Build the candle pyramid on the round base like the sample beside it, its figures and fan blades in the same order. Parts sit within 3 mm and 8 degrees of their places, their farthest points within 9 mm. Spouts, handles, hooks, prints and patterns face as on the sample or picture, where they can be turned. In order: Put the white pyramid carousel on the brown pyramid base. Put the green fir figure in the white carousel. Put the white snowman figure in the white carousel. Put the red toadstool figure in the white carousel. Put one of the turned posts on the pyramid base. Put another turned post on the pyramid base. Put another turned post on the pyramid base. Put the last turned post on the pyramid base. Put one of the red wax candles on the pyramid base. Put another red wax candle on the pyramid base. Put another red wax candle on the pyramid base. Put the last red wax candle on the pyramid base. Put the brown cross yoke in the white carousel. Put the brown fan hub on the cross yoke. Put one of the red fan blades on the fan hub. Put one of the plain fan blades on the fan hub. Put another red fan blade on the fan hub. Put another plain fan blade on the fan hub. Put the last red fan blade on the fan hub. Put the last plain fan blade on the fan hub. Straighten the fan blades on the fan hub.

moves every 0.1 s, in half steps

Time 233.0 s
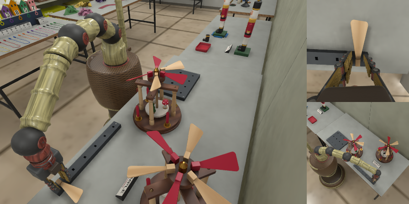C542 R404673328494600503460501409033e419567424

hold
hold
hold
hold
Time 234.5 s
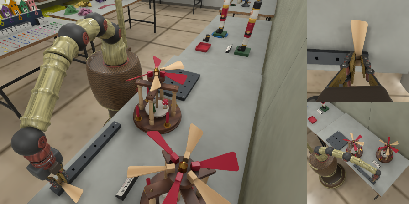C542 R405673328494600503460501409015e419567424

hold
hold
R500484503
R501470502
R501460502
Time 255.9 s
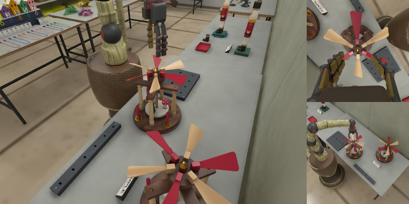C542 R501584430500600500454500589080e441494514

hold
hold
hold
hold
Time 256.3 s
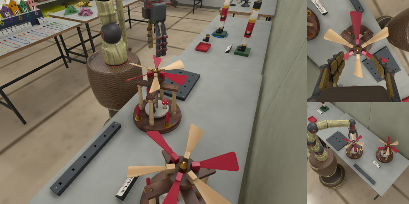C542 R501584430500600500454500589080e441494514

hold
hold
hold
hold
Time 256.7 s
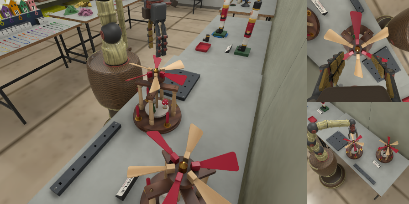C542 R501584430500600500454500589080e441494514

done
